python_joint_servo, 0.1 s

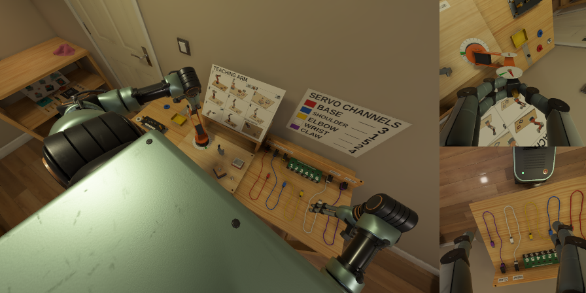R joints 5 0 107 0 -112 -90, 433 -238 222, 0 0 -100, 0 100 0, 126, tips 0 -75 146, 12 74 147, -12 74 147. L joints -10 66 115 34 -83 -89, 452 532 336, 30 41 -86, 31 81 50, 17, tips 0 18 145, 12 -17 146, -12 -16 145. Torso joints 945. Base. Camera 103 46 879, 38 34 -86, 66 -75 0
right.servo_j([0.087, 0.001, 1.869, 0.000, -1.955, -1.571])
right.gripper.move(0.126)
right.move_thumb(0.000, -0.075, 0.146)
right.move_index(0.012, 0.074, 0.147)
right.move_middle(-0.012, 0.074, 0.147)
left.servo_j([-0.174, 1.148, 1.999, 0.592, -1.453, -1.553])
left.gripper.move(0.017)
left.move_thumb(0.000, 0.018, 0.145)
left.move_index(0.012, -0.017, 0.146)
left.move_middle(-0.012, -0.016, 0.145)
torso.move(0.945)
base.move(0.000, 0.000, 0.000)

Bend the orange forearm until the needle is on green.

right.servo_j([0.088, -0.001, 1.867, -0.002, -1.955, -1.572])
left.servo_j([-0.181, 0.985, 2.052, 0.292, -1.530, -1.590])
left.gripper.move(0.002)
left.move_thumb(0.000, -0.006, 0.133)
left.move_index(0.012, 0.002, 0.139)
left.move_middle(-0.012, 0.001, 0.138)
